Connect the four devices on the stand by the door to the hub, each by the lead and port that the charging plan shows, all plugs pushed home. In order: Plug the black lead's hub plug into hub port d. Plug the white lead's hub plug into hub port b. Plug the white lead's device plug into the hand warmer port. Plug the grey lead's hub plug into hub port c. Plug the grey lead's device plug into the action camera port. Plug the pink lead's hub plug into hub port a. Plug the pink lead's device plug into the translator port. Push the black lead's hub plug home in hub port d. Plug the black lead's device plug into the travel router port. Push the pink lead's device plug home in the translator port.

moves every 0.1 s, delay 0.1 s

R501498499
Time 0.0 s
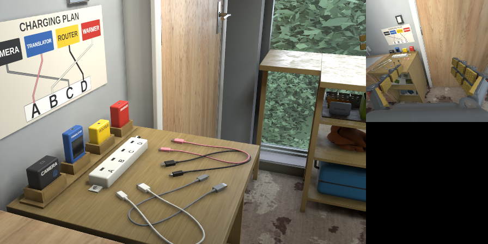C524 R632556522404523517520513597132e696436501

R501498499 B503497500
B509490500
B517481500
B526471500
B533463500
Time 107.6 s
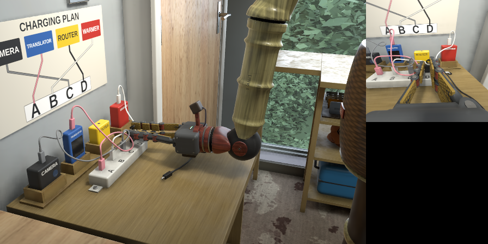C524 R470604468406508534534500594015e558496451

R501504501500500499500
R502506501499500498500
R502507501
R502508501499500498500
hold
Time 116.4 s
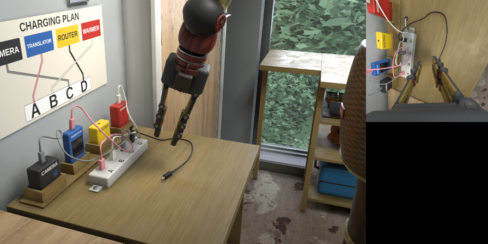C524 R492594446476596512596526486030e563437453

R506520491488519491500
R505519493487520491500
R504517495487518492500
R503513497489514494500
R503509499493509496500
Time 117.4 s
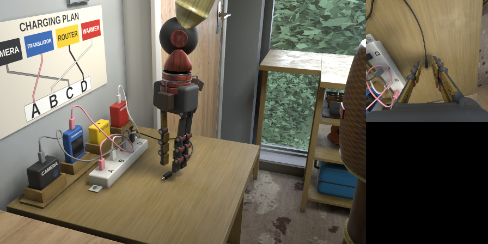C524 R494608440495600491582499443030e553449458

R501504501500500501489
R501509501
R501510501500499501500
R500507501
R501505501
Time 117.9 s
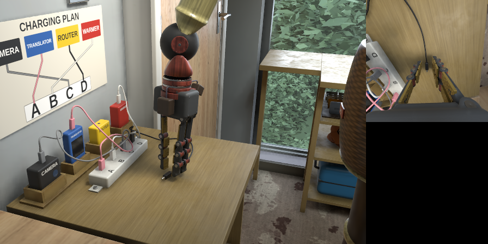C524 R494611440494599491582500443030e552452457

R502502501500500500473
hold
hold
hold
hold
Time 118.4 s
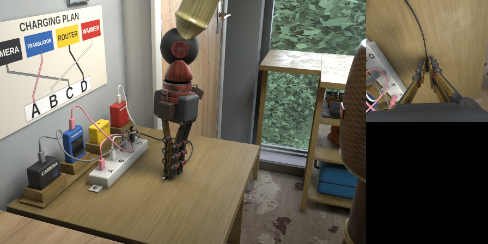C524 R494613441495599491582500443009e551453457

hold
R501497500500499501500
R500489501504494503500
R500480502508488506500
R499472502511484508500
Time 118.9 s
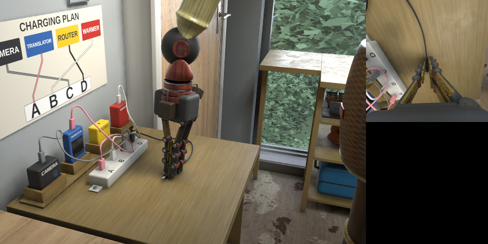C524 R494613441494599492583501445009e552452457

R497468504513482509500
R490464507514480509500
R485464512514479509500
R481468515514479509500
R478473517515479510500
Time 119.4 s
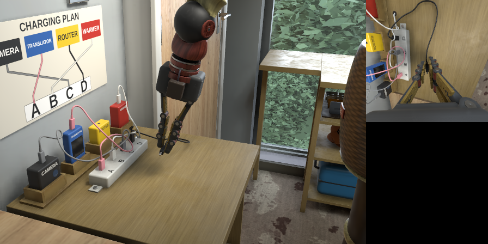C524 R491597443479597508595522477009e561439452

R477477517515479510500
R478481516514480509500
R480486515514480509500
R480488514515479510500
R481489514515479510500e498510502
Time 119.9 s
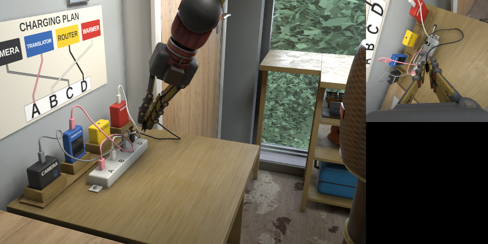C524 R478585452456588521589538526009e565437453

R480490514516479511500e495510503
R479492516518479512500
R478493516520479513500
R476493516522480515500
R477495517523482517500
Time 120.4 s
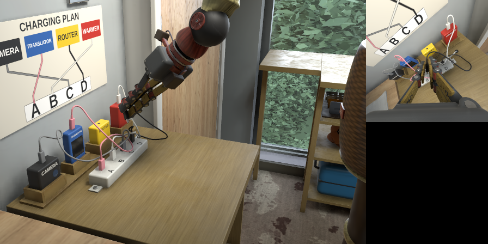C524 R466582459432570524562537569009e564441456

R477499517524486518500
R477500516525489519500
R479504515525493519500
R482508514524497519500
R489511511519500517500
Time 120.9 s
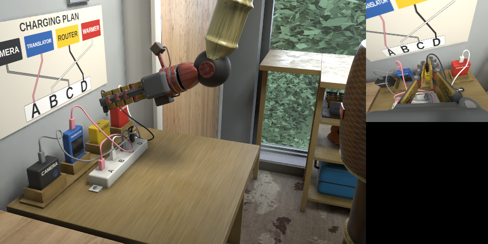C524 R454582467412538527536517592009e555461457

R496511507514501513500
R500506503507501507500
R501503502
hold
hold
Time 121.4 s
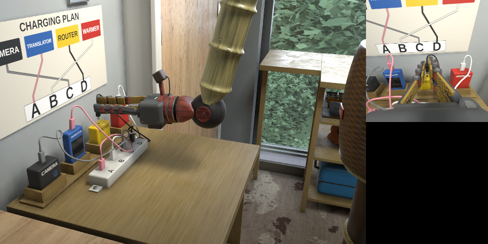C524 R449587470406511533533501594009e550481455

hold
hold
hold
R502498500501500500500
R502500499502500499500
R501502499502500499500
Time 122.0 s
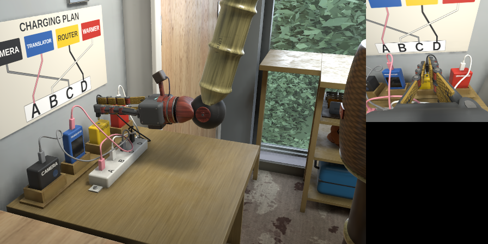C524 R449588471406511533533500594009e550481455

R500503499502500499500
R501504500
R502503501
R502503501499500499500
R502504501
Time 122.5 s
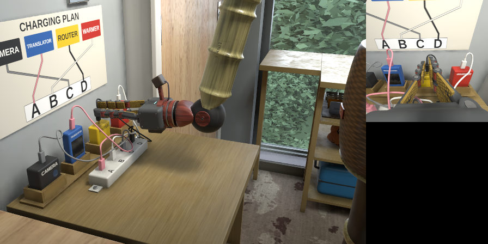C524 R449590470406511533533497594009e550483455

R502505501499500498500
R502507501
R503508500
R503509500
R503511501
